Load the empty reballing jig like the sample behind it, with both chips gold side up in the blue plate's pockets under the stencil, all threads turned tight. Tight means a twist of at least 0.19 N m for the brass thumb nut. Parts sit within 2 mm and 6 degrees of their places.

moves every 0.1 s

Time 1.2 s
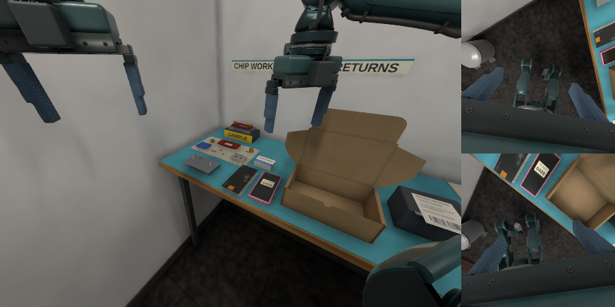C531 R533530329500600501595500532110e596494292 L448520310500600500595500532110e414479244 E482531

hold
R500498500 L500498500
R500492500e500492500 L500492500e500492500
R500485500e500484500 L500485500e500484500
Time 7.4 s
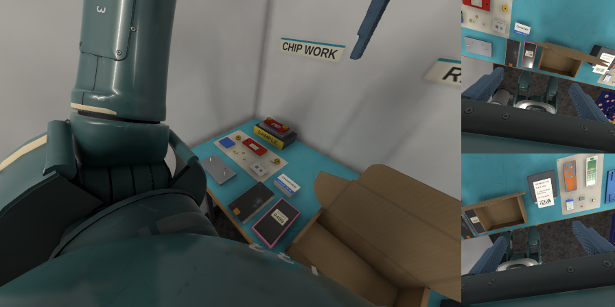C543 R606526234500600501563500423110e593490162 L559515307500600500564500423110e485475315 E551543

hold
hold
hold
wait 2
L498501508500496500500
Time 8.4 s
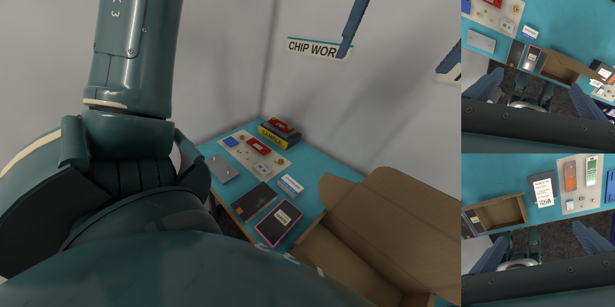C544 R607526232500600501562500422110e592490161 L557517318500600500577500437110e483477322 E552544

L483529544500473500500e480517527
L481539540500472500500e478522529
L481545535500472500500e478527530
L482548531501472500500e479528528
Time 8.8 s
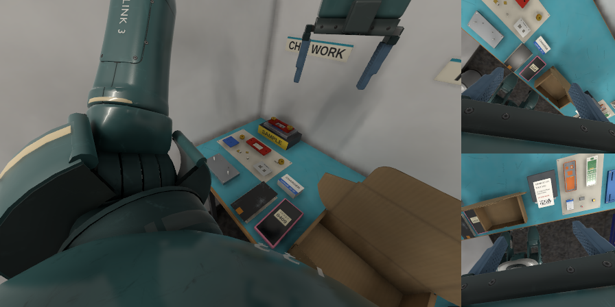C544 R607526232500600501562500421110e592490161 L550530333500600499595500468110e474487334 E552544

L482550528501471500500e480530526
L482551525500471499500e480535525
L482551524500471499500e481535522
L482551525500472500500e482535519
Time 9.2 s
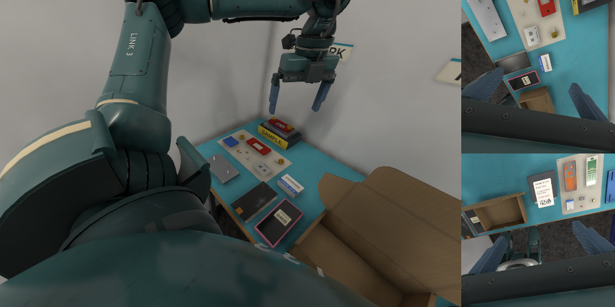C544 R607526232500600501562500421110e592490161 L541555346500600500599500516110e465501345 E552544

L482551524500472500500e483537517
L484548522500474500500e484532512
L486541519500477500500e487526508
L489531515501482500500e489522506
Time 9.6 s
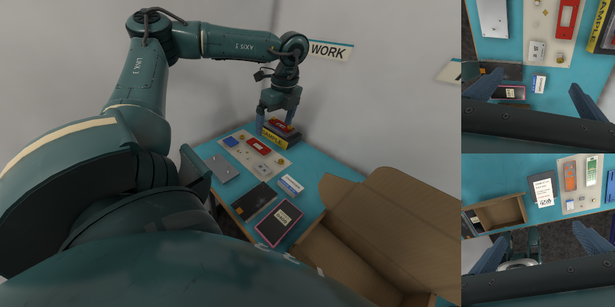C544 R607526232500600501562500421110e592490161 L534576356500600499586501552110e458515350 E552544

L492522511501488500500
L495512506500494500500
hold
hold
